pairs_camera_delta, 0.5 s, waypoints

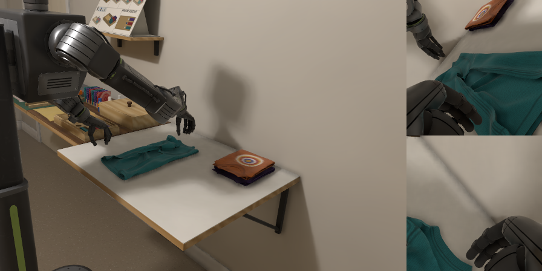R -94 -15 1494, -11 95 30, 55 -19 81, 30, tips 13 18 105, 18 61 105, 3 60 105, -10 61 102, -24 63 92. L -404 27 1322, 0 92 39, -92 15 -36, 29, tips 12 -19 104, 18 -60 105, 3 -61 106, -10 -61 102, -23 -63 92. Base. Camera 1385, 7 -93 -35

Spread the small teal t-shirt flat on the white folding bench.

R: position x=-15 y=-18 z=+21 rotation rx=-3.2 ry=-1.0 rz=+1.8 grip=+1 thumb thumb_x=+0 thumb_y=+0 thumb_z=-1 index index_x=+0 index_y=+0 index_z=+0 ring ring_x=+0 ring_y=+0 ring_z=+0 little little_x=+0 little_y=+0 little_z=+0 | L: position x=+17 y=-5 z=+1 rotation rx=-2.4 ry=+33.5 rz=+15.8 grip=-1 thumb thumb_x=+0 thumb_y=+0 thumb_z=+0 index index_x=+0 index_y=+0 index_z=+0 middle middle_x=+0 middle_y=+0 middle_z=+0 ring ring_x=+0 ring_y=+0 ring_z=+0 little little_x=+0 little_y=+0 little_z=+0 | base forward=+0 left=+0 turn_left=+0.0
